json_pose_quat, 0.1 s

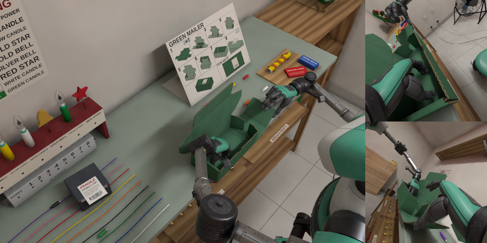R 402 -385 102, 34 71 -61, 27 55 79, 96, tips 15 -12 123, 24 106 124, 6 106 125, -10 40 67, -21 39 59. L 490 -128 17, 2 0 -100, 22 98 0, 54, tips 15 -12 125, 24 -80 125, 7 -83 125, -10 -40 67, -21 -39 59. Base. Camera 221 587 1142, 33 -55 -76, -86 -51 0
{"right": {"position": [0.402, -0.385, 0.102], "rotation": [0.096, 0.200, 0.875, 0.429], "gripper": 0.096, "thumb": [0.015, -0.012, 0.123], "index": [0.024, 0.106, 0.124], "middle": [0.006, 0.106, 0.125], "ring": [-0.010, 0.040, 0.067], "little": [-0.021, 0.039, 0.059]}, "left": {"position": [0.490, -0.128, 0.017], "rotation": [0.008, 0.109, 0.994, -0.001], "gripper": 0.054, "thumb": [0.015, -0.012, 0.125], "index": [0.024, -0.080, 0.125], "middle": [0.007, -0.083, 0.125], "ring": [-0.010, -0.040, 0.067], "little": [-0.021, -0.039, 0.059]}, "base": [0.000, 0.000, 0.000]}

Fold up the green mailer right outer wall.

{"right": {"position": [0.404, -0.377, 0.107], "rotation": [0.060, 0.127, 0.886, 0.441], "thumb": [0.012, -0.009, 0.124], "index": [0.024, 0.105, 0.124], "ring": [-0.010, 0.040, 0.066], "little": [-0.021, 0.039, 0.060]}, "left": {"position": [0.487, -0.125, 0.004], "rotation": [0.002, 0.115, 0.993, 0.003], "gripper": 0.056, "thumb": [0.013, -0.014, 0.125], "index": [0.024, -0.081, 0.125], "middle": [0.007, -0.086, 0.127]}}
